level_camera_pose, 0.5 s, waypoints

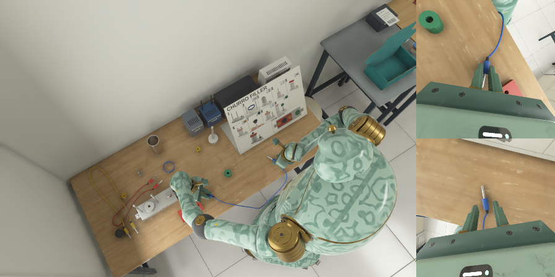R 256 1589 535, -25 96 16, 53 0 85, 32. L -83 1606 366, 55 83 -11, -18 -1 -98, 13. Base. Camera 1624, -5 92 38, 100 5 0
R564897384475596516553500585032 L479902342555583489482499402013 B500500500

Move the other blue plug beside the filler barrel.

R564901383476596516555500584032 L479902342555583489482499402000
